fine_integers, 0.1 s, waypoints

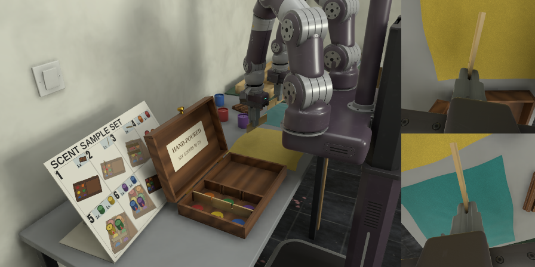R 312 -267 123, 1 0 -100, 99 -14 1, 3. L 301 3 118, 0 -1 -100, -99 17 0, 3. Base. Camera -180 1039 650, 51 -73 -45, -83 -55 -6
31164,-26722,12342,23647,20609,67,319,30100,342,11816,20217,-23991,84,319,0,0,0

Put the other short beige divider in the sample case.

31095,-26707,12383,23688,20533,-4,0,30036,355,11851,20223,-23999,99,0,-3527,4773,487
